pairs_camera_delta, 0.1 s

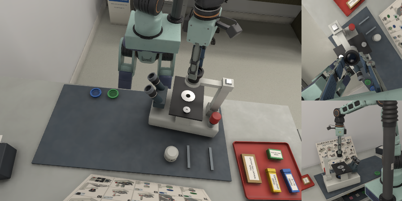R 148 -107 628, 6 60 80, -44 73 -52, 50. Base. Camera 767, 5 -56 -83

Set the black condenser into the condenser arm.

position x=+0 y=+3 z=+4 grip=-6
